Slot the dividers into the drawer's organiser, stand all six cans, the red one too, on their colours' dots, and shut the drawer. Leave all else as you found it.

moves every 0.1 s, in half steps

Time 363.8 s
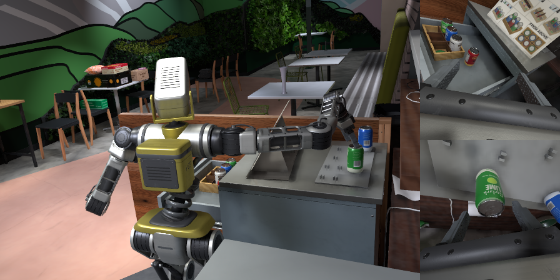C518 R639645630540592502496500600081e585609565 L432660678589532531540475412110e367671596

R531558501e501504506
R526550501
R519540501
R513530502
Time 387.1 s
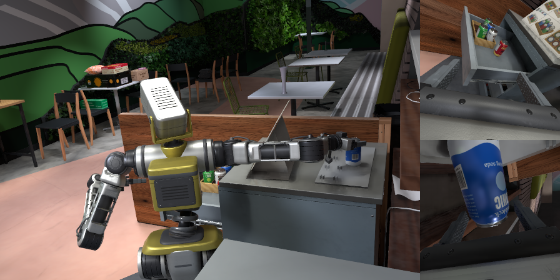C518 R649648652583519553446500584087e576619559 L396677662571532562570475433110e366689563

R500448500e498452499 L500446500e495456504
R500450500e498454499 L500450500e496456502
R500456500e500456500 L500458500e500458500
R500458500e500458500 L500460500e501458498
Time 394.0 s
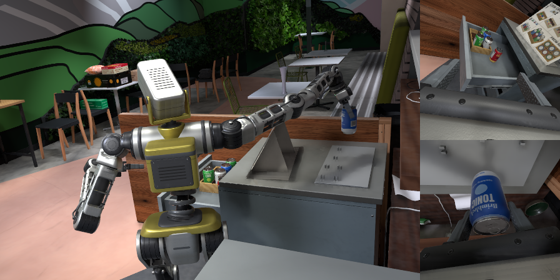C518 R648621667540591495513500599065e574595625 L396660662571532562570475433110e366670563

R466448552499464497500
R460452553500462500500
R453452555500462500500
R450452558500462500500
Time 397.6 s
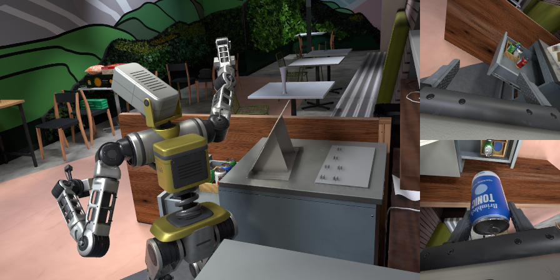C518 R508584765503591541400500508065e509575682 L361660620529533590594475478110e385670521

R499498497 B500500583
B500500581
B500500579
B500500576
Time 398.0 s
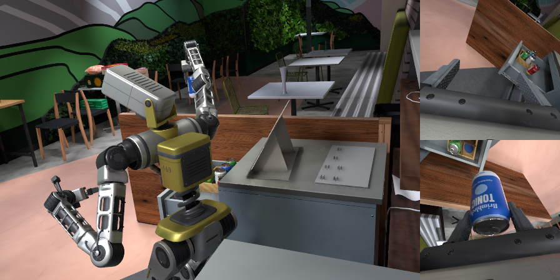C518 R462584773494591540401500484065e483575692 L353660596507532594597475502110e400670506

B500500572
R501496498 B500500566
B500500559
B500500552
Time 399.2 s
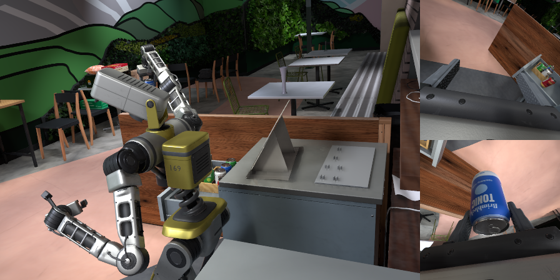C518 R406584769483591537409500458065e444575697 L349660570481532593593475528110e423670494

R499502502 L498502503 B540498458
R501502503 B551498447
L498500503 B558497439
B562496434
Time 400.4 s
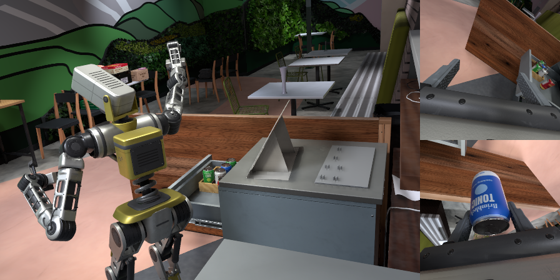C518 R444584808499591541400500498065e450576726 L311660649520533592596475488110e346671551

hold
R499496497
hold
hold
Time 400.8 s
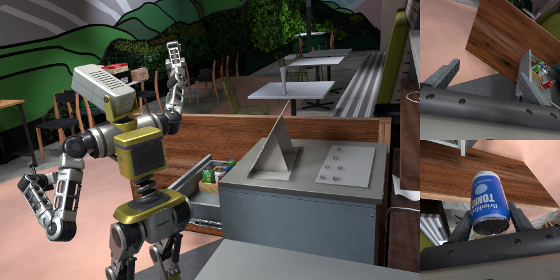C518 R444584807499591541400500498065e450576726 L311660648520533592596475488110e346670550

L499500497
hold
hold
R507514507500506500500
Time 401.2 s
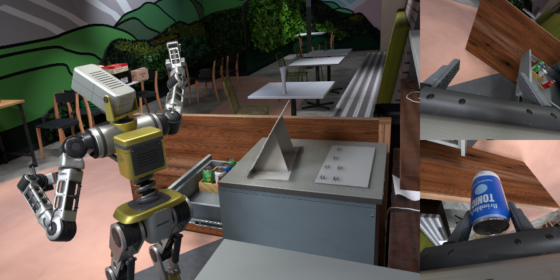C518 R444584807499591541400500498065e450576726 L311660648520532592596475488110e346670550

R518536517500512500500
R529562529500520500500
R536580536500526500500
R538590537500530500500
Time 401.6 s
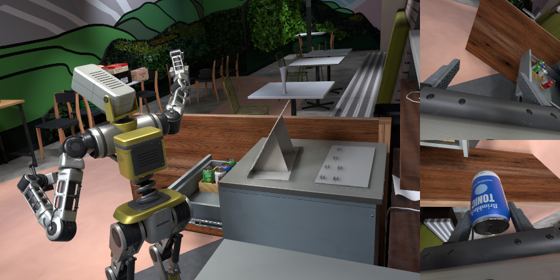C518 R450599814506591540401500515065e453583729 L311660648520533592596475488110e346670550

R537596534500532500500
R538598530500534500500
R535600526500534500500
R533602519500532500500
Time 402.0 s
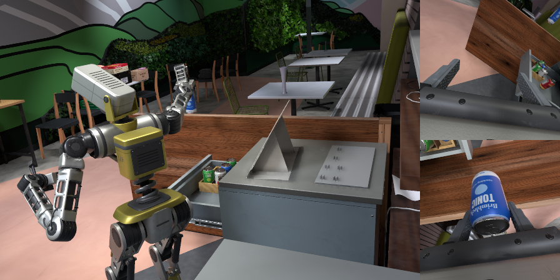C518 R458621820516591538408500539065e454593731 L311660648520533592596475488110e346670550

R530604513500532500500
R530604506500532500500
R527606499500532500500
R523606494502530501500
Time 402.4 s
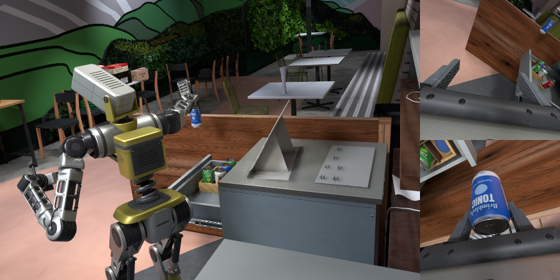C518 R464644821524591533420500559065e457605732 L311660648520533592596475488110e346670550

R522606488500530500500
R523606484500530500500e511544498
R519604482500532500500e502540497 Le500500500
R526602476500534500500e499540497
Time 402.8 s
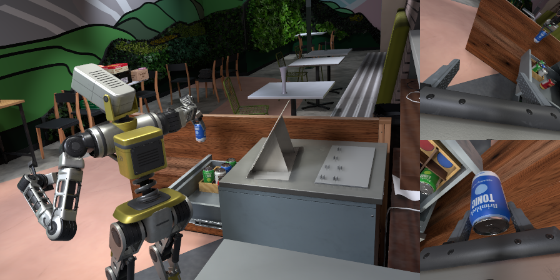C518 R469668818531591527436500576065e459616732 L311660648520533592596475488110e347670550

R527596470500536500500
R534584463500534500500
R541570453500532500500
R552546441500526500500
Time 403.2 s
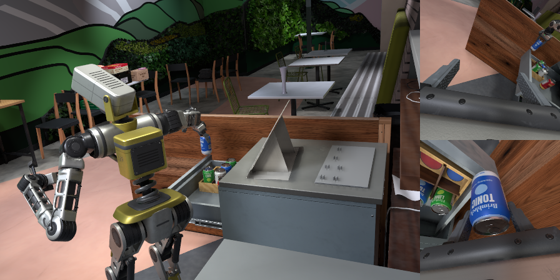C518 R477686809537591518456500590065e463624729 L311660648520533592596475488110e346670550

R558522431499520502500
R564502422499518502500
R565490416500518500500
R558510428500514500500
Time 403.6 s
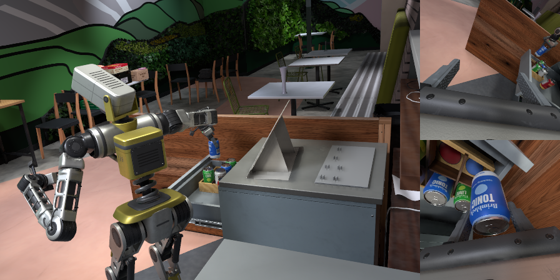C518 R490687793539591514468499595065e486623719 L311660648520532592596475488110e346670550

R542548448499510502500
R521564473
R507552490498502499500
R499528497
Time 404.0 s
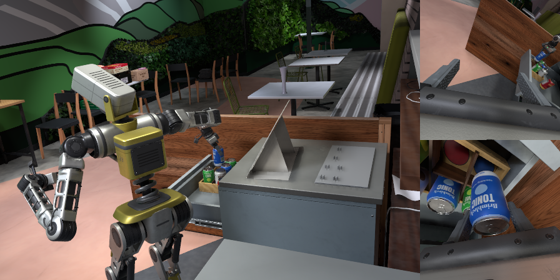C518 R494699788539591511472500596065e490623716 L311660648520532592596475488110e346670550

Re496498502
hold
hold
R502512501
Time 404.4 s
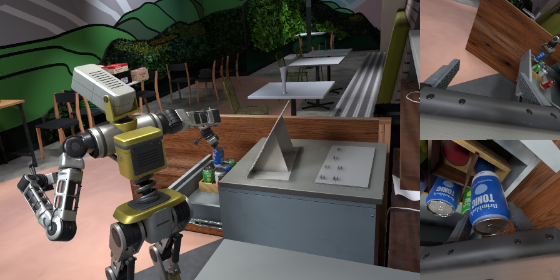C518 R494700788539591512472500596065e489623716 L311660648520532592596475488110e346670550

R503528502
R502546501
R500554500
R498552499
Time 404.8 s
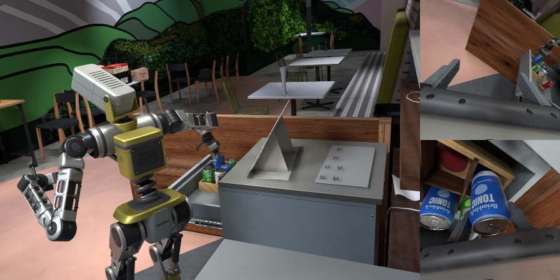C518 R494710788539591511472500596065e486628718 L311660648520533592596475488110e346670550

R498542499
R501530498
R500524500500500500514
R500512500500500500512
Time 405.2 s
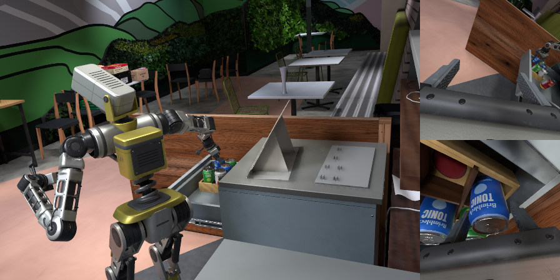C518 R495717788539591511472500596079e482633718 L311660648520532592596475488110e346670550

hold
hold
R498498499
R492484497
R485466497
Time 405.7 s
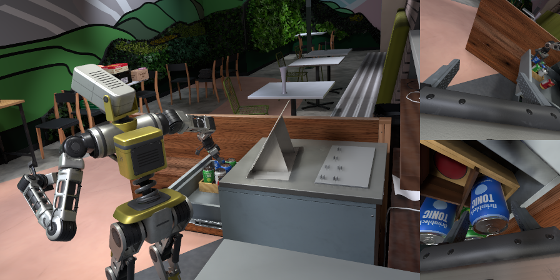C518 R494716788539591511471500596077e482632718 L311660648520532592596475488110e346670550

R474442495
R463426494500502500500
R445426504498510506500
R426436518497520512500
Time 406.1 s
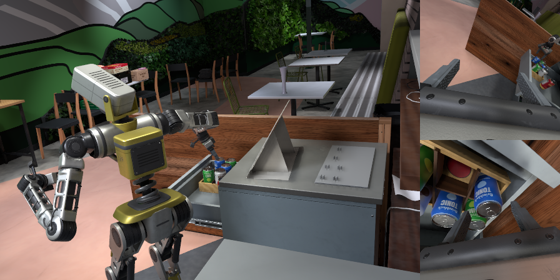C518 R486702788538592510474500597077e486626718 L311660648520532592596475488110e346670550

R416444525497524515500
R415446527497524515500
R416446525497526515500e440496532
R414446524499528516500e440486532
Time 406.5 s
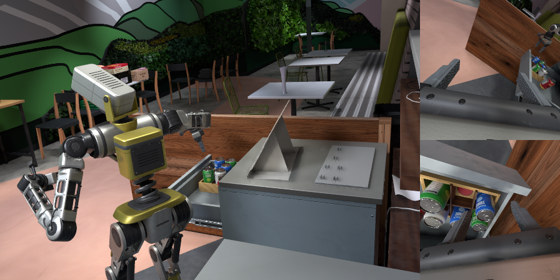C518 R468690793528596502492500600077e475626724 L311660648520532592596475488110e346670550

R413444522502526516500
R413444522502526516500
R411446518500524514500
R408450516500522514505
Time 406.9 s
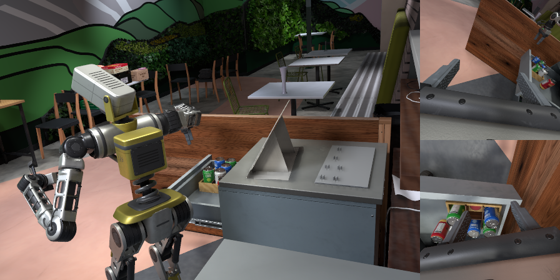C518 R449678798517599498512500599077e462623730 L311660648520532592596475488110e346671550

R406454514503524514500
R406458514504526515500
R407462513504526515500
R416466511504524515500
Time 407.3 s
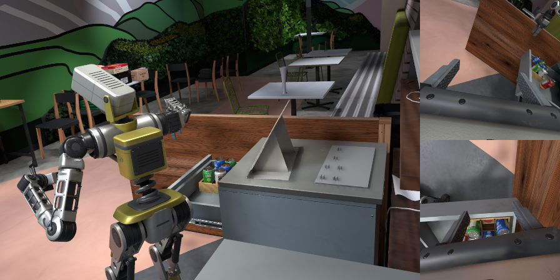C518 R429669801506600498530500595082e448618733 L311660648520532592596475488110e346671550

R434474509505518511500
R458484506503512507503
R479494503
R493498500499502502496
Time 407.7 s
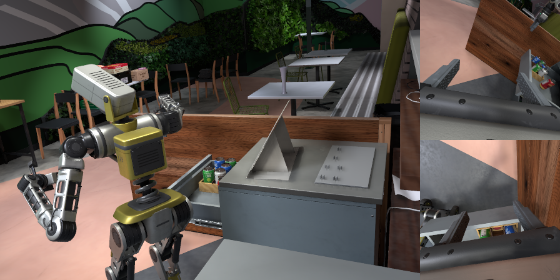C518 R419665802500600500539500592085e441615733 L311660648520532592596475488110e346671550

R500500500500500500500
hold
hold
hold
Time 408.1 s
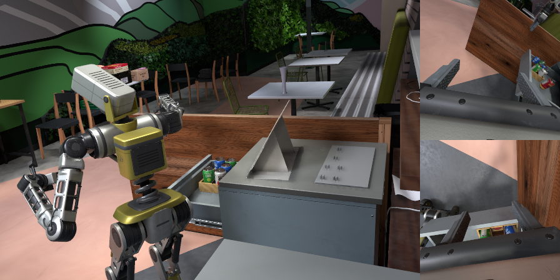C518 R419665802500600500539500592081e441615733 L311660648520532592596475488110e346671550

B499500499
B498500490
B494500474
R503500499 B490500457
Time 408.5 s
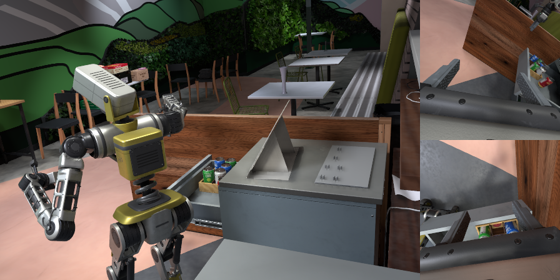C518 R429665800500600500544500590081e446615731 L313660652525532591595475483110e345671551

L502498501 B487501444
R503500499 B486501437
R500500500 B486501437
B487500444
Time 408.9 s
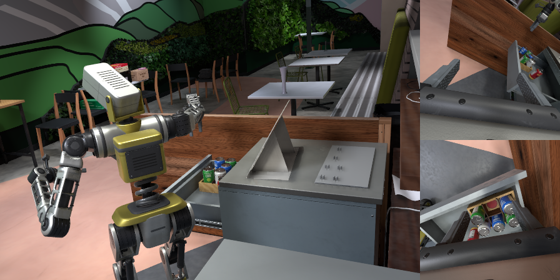C518 R466665788500600500559500580081e469615718 L325660663541532585591475466110e338671559

B490500457
B494500474
R496500502
R494500501 L498502499
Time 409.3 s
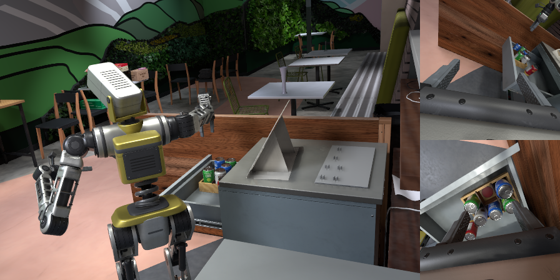C518 R478665782500600500564500576081e480615710 L330660667546532582588475460110e335671563

hold
hold
hold
R504514491500496500500
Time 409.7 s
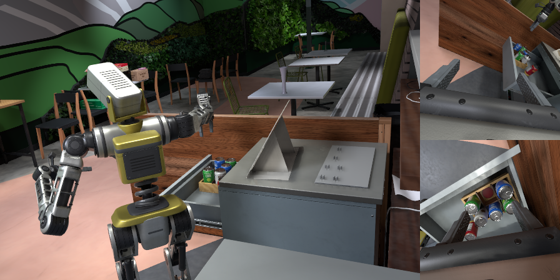C518 R478665782500600500564500577081e479615710 L330660667546532583588475460110e335671563

R510532478500490500500
R520552463500484500500
R526566450500480500500
R528574440499476502500
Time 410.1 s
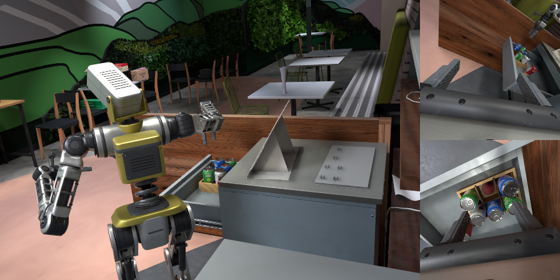C518 R482677773501600500554499584081e492625703 L330660667546532583588475460110e335671563

R529574435499474502500
R531570429498472499500
R529564423498472496500
R531556417497472493500e567490443
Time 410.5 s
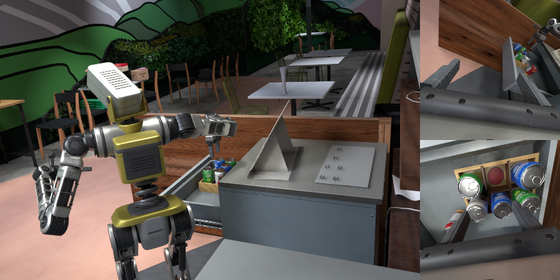C518 R488691758503600500536499593081e508631691 L330660667546532583588475460110e335671563

R530548412497472491500e563480441
R529538406496472488500e558472442
R524528403496470485500e550458450
R516518400496470485500e543454454
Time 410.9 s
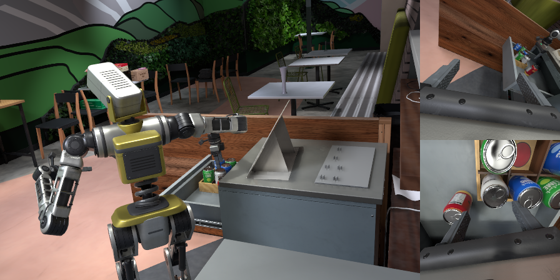C518 R494699737513599499514499599081e520624679 L330660667546532583588475460110e335671563

R506514398497472483500
R497508404496476481500
R488504413497482479500
R487500433499488483500
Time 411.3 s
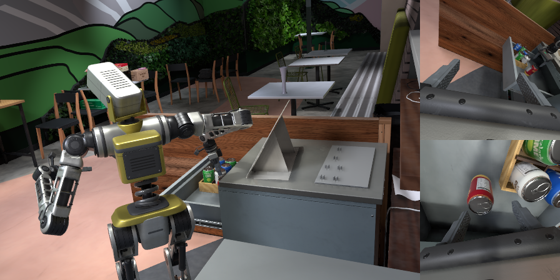C518 R493700718527596501498500600081e526617672 L330660667546532583588475460110e335670563

R490500457499492487500
R494500479
hold
hold
hold
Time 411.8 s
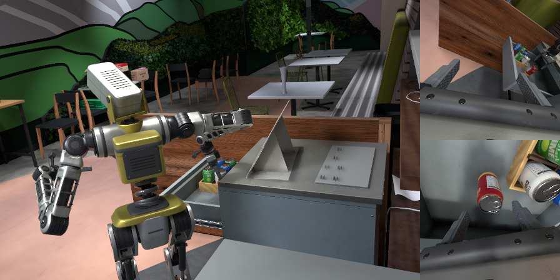C518 R492700714531595501496500600081e526617672 L330660667546532583588475460110e335670562

R503514502
R509528501
R513546499
R517556499
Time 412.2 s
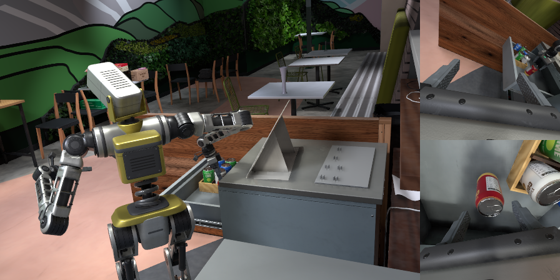C518 R493706714531595501496500600081e525619672 L330660667546532583588475460110e335670562

R519558501
R516552501
R512540501
R509530501
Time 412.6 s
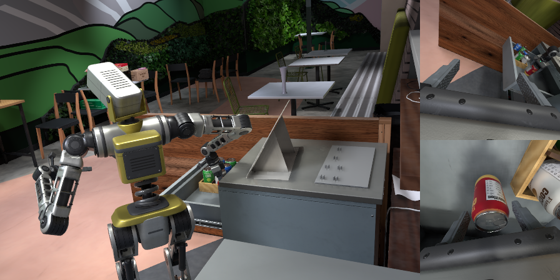C518 R497717714531595501496501600081e524624673 L330660667546532583588475460110e335670562

R506516502
R503506499501500498500
hold
R498498499500500500460
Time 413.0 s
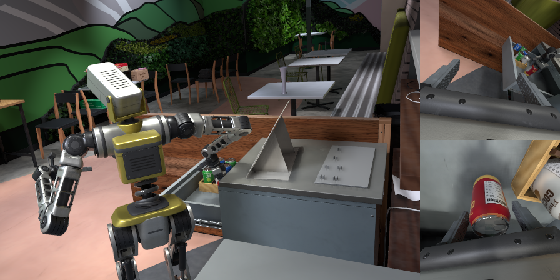C518 R498719714531595501496500600081e524625673 L330660667546532583588475460110e335670562

R500498500500500500460
R500500500500500500460
R500500500500500500490
R500496500500500500490
R499478502500500500490
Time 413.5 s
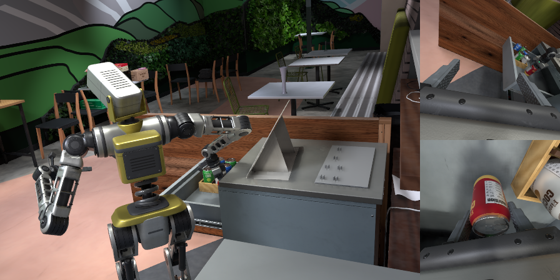C518 R498719714531595501496500600065e524625673 L330660667546532583588475460110e335670562

R495456504
R477434516500498500500
R457420529500494500500
R438418543500492500500
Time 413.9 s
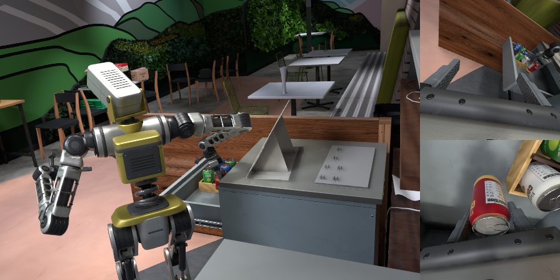C518 R493706717531595502494500600065e524622673 L330660667546532583588475460110e335670562

R429424549500492500500
R428428553500492500500
R437428559502490501500e460526545
R459428569502484501500e464510543
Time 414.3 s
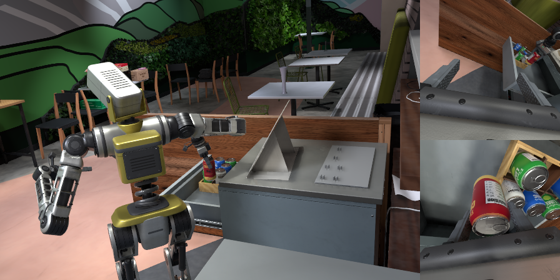C518 R479691728531595504487500599065e517628681 L330660667546533583588475461110e335670563

R487430578500480500500e471500536
R527446583500476500500e487488520
R558462582503476499500
R564482588503476499500
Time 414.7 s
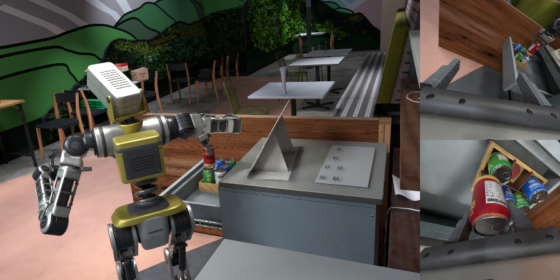C518 R483679745529595508471500596065e514626686 L330660667546532583588475460110e335670563

R548498594501480498500
R514524598501486498500
R485546591501492498500
R477570567
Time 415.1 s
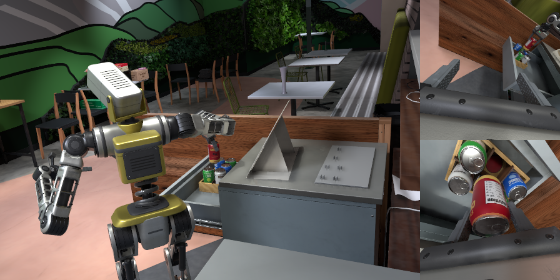C518 R487684765529595511461501592065e504630695 L330660667546533583588475461110e335670563

R484584538503498499500
R494574516
R498552503
R498526499
